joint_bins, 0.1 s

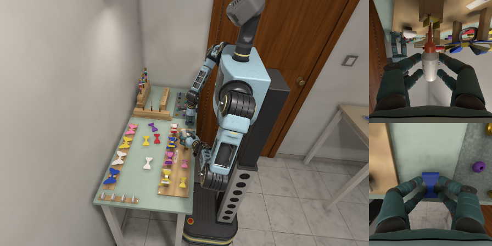R joints 19 72 -84 109 -143 44 -37, 225 -331 18, 0 0 -100, 10 -99 0, 28, tips 18 -22 131, 19 22 131, -19 23 131, -19 -23 131. L joints 9 29 -90 93 -89 -29 20, 246 -95 104, 53 -79 -31, 83 55 0, 27, tips 19 21 131, 19 -23 131, -19 -22 131, -19 21 131. Torso joints 889. Base. Camera 223 795 963, 3 -76 -65, -99 -9 7

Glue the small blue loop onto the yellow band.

128 128 128 128 128 128 128 25 128 128 127 128 127 127 128 127 127 128 129 127 128 128 128 128 128 128 128 29 128 128 128 128 128 128 128 128 128 128 128 128 128 128 128 128
